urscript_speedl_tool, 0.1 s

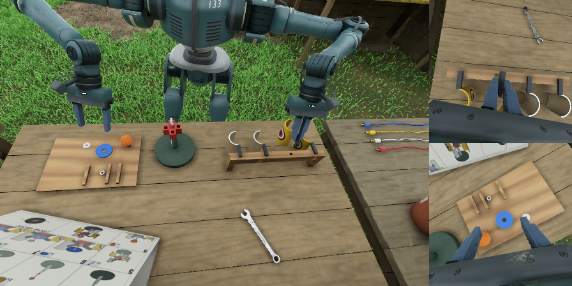R -327 529 387, -8 88 -46, -98 1 18, 74. L 312 496 365, -1 88 -47, -100 0 3, 11. Base. Camera 1462, 8 84 54, 100 -10 0

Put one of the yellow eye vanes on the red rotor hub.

speedl(in_tool([0.000, 0.000, 0.000, 0.00, 0.00, 0.00]), a=5) # right
rq_move(84) # right
speedl(in_tool([0.051, 0.144, -0.078, -0.35, 0.01, 0.65]), a=5) # left
rq_move(254) # left
set_base([0.000, 0.000, 0.00])
